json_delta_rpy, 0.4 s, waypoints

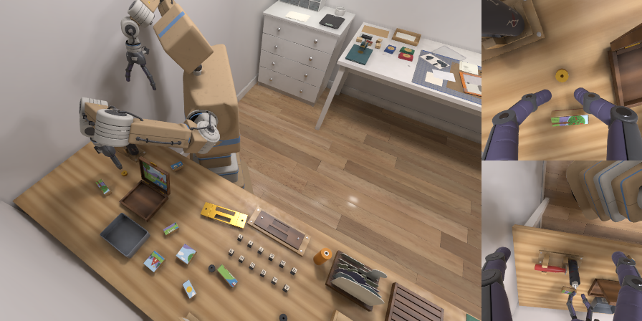R 309 -140 244, 11 17 -98, -84 53 0, 126, tips 0 -74 146, 0 74 147. L 425 201 93, 1 0 -100, -54 84 0, 28, tips 0 24 146, 0 -21 146. Base. Camera 7 856 945, -11 -57 -81, -99 15 3

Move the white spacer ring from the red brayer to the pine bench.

{"right": {"position": {"x": 0.2, "y": -0.6, "z": -0.2}}, "left": {"position": {"x": 0.2, "y": -1.1, "z": 10.7}, "rotation": {"roll": 0.1, "pitch": 0.2, "yaw": -1.4}, "grip": 0.26, "thumb": {"thumb_x": 0.0, "thumb_y": 1.7, "thumb_z": 0.4}, "index": {"index_x": 0.0, "index_y": -3.7, "index_z": 0.7}}, "base": {"forward": 0.2, "left": 0.0, "turn_left": 0.0}}
